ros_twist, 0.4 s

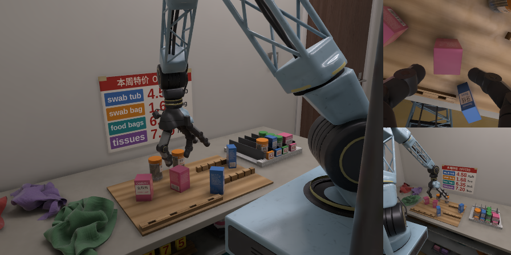R 602 39 135, 1 -3 -100, 17 -98 3, 61, tips 0 -44 176, 30 124 157, 0 41 178, -30 124 157. Camera -156 552 499, 76 -58 -28, -61 -79 -4

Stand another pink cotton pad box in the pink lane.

twist: {linear: {x: 0.002, y: -0.001, z: -0.051}, angular: {x: 0.01, y: 0.01, z: 0.00}}
gripper: {position: 0.062}
thumb: {thumb_x: 0.000, thumb_y: 0.000, thumb_z: 0.000}
index: {index_x: 0.000, index_y: 0.000, index_z: 0.000}
middle: {middle_x: 0.000, middle_y: 0.000, middle_z: 0.000}
ring: {ring_x: 0.000, ring_y: 0.000, ring_z: 0.000}
